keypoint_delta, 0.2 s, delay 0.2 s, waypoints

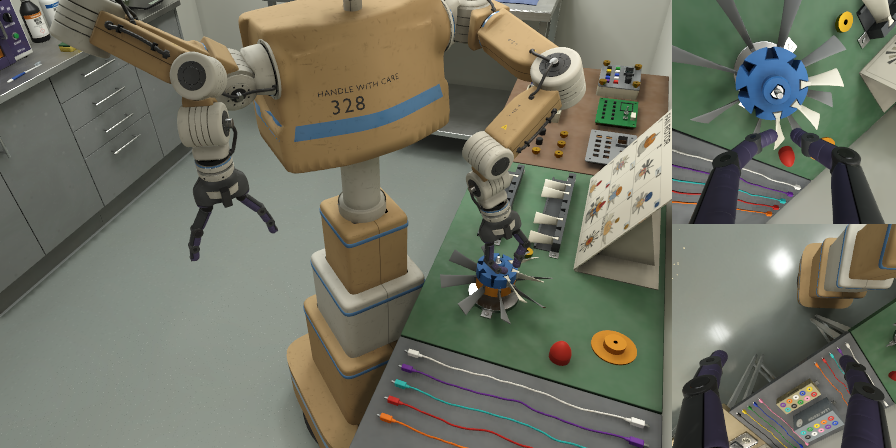R -233 642 756, 0 100 0, 90 0 43, 126, tips 0 -74 146, 0 74 147. L 322 890 903, 28 96 -8, 92 -24 32, 14, tips 0 16 146, 0 -15 146. Base. Camera 1809, -5 63 77, 100 8 0

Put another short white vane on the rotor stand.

R500499499499501500500501500 L536470580494499468482501492t500499500i500500500 B500500500
